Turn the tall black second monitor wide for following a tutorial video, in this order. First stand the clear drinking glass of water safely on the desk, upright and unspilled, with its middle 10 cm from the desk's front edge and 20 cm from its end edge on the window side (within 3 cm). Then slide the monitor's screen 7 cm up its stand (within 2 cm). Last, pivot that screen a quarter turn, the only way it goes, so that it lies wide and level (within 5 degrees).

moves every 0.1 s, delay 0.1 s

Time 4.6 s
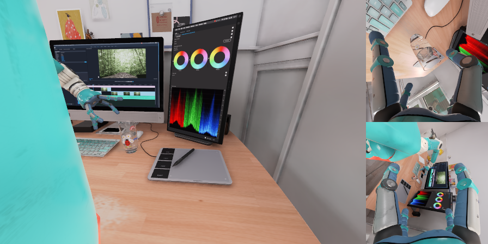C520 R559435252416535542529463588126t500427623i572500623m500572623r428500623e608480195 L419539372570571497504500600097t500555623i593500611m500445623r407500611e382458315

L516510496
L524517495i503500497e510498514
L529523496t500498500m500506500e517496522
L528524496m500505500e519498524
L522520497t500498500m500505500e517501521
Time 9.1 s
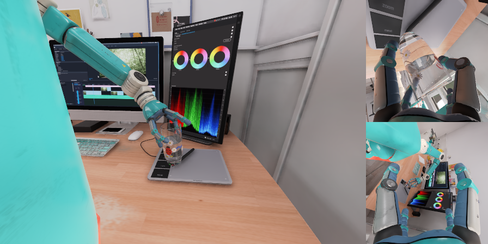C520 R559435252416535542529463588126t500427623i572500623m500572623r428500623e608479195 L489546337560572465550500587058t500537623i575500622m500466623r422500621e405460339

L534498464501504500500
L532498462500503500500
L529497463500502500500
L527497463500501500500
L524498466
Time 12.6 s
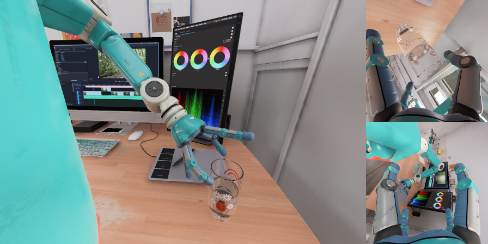C520 R560435252416535542529463588126t500427623i572500623m500572623r428500623e608480195 L514546306567562459551501586088t500551623i596500609m500449623r405500610e429466351

L499493502497496494500
L499494502496496494500
L499494502497495494500
L499494503497494494500
L501493503497494494500
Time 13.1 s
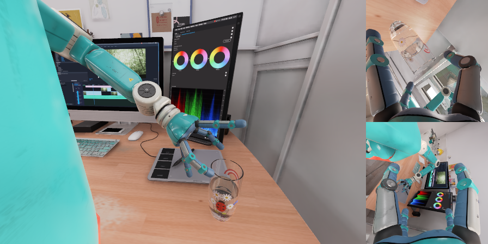C520 R559435252416535542529463588126t500427623i572500623m500572623r428500623e608480195 L513543308576553461545501589088t500551623i596500609m500449623r406500610e416476347

L500494504496493493500
L501493505496491491500
L502493507496488490500
L504490509496485488500
L506489511497481486500e485530486
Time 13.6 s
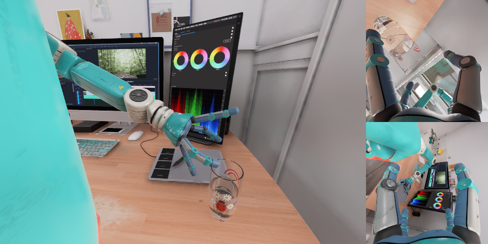C520 R559435252416535542529463588126t500427623i572500623m500572623r428500623e608480195 L514540311588538471531502595088t500551623i596500609m500449623r406500610e405488342

L507489512498479486500
L509488513498478487500
L511488514499478487500
L512488514501477488500
L512488514502476490500
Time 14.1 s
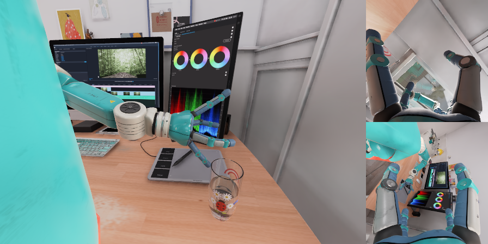C520 R559435252416535542529463588126t500427623i572500623m500572623r428500623e608479195 L520533319599514507493502600088t500551623i596500609m500449623r406500610e402504336

L513487516502476492500
L514486517502476493500
L514486518502475494500e535539491
L515485519502475496500
L516483519502475497500
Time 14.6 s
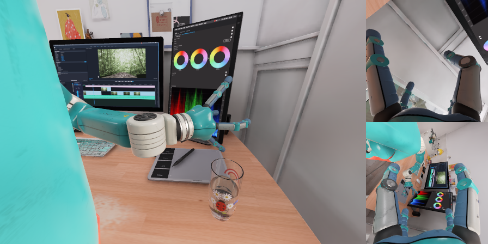C520 R559435252416535542529463588126t500427623i572500623m500572623r428500623e608479195 L527527329587498550450502587088t500551623i596500609m500449623r406500610e415525332

L516483521502475498500
L517482522501475499500
L517479523500475500500
L518477524498475501500e562505493
L518476526496475501500e562496495
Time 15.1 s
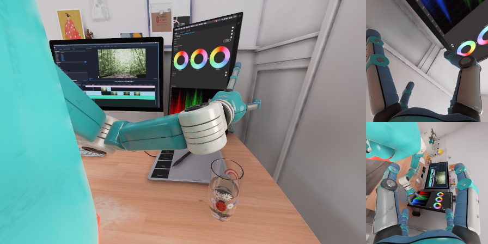C520 R559435252416535542529463588126t500427623i572500623m500572623r428500623e608479195 L536517342554494584416502555088t500551623i596500609m500449623r406500610e444540325

L518473529493476501500e562489494
L518469531490477501500e562488487
L516466532487480501500e561488480
L513468530485485500500e554484480
L509474524487490500500e541482485
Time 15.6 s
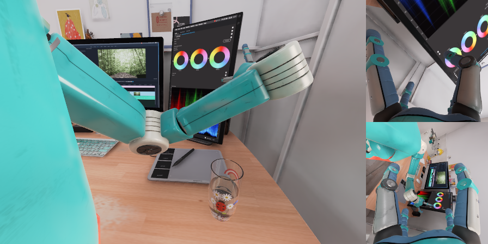C520 R559435252416535542529463588126t500427623i572500623m500572623r428500623e608480195 L545502359513510599401504513088t500551623i596500609m500449623r406500610e478535319

L504482515491495500500e526486490
L501489507495498499500e513493495
Le505498498
L499497500500500500500
R499498499
